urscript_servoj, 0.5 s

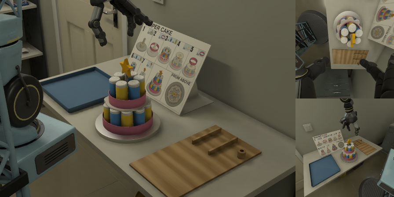R joints -7 1 3 120 -17 64 35, 519 12 377, -1 -27 -96, 96 -28 6, 86, tips 0 -56 176, 30 123 159, 0 54 178, -30 120 161. Torso joints 527. Base. Camera -499 -827 839, 72 51 -47, 57 -82 0
servoj([-0.1272, 0.0209, 0.0569, 2.0922, -0.2958, 1.1091, 0.6159])
rq_move(111)
set_thumb([0.000, -0.056, 0.176])
set_index([0.030, 0.123, 0.159])
set_middle([0.000, 0.054, 0.178])
set_ring([-0.030, 0.120, 0.161])
set_torso([0.527])
set_base([0.000, 0.000, 0.0000])

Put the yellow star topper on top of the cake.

servoj([-0.1280, 0.0152, 0.0577, 2.0889, -0.2935, 1.1240, 0.6145])
rq_move(39)
set_thumb([0.000, -0.079, 0.176])
set_index([0.030, 0.125, 0.156])
set_middle([0.000, 0.076, 0.178])
set_ring([-0.030, 0.122, 0.159])
